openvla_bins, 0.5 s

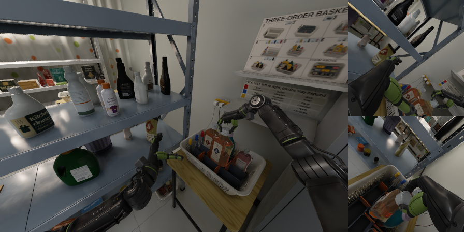R 297 81 665, 3 85 53, -81 -29 51, 31, tips 15 24 124, 24 70 126, 6 70 126, -10 43 56, -22 42 51. L -8 124 515, 82 -25 52, 58 43 -69, 96, tips 15 35 108, 21 -128 109, 4 -129 110, -13 -130 106, -30 -122 88. Base. Head -7 30. Camera 1435, 0 -87 -50

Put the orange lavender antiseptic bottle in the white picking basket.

129 153 142 128 128 128 44 128 128 128 128 128 128 128 128 128 128 128 128 128 128 128 128 128 128 128 128 128 255 128 128 128 128 128 128 128 128 128 128 128 128 128 128 128 128 128 128 128 128
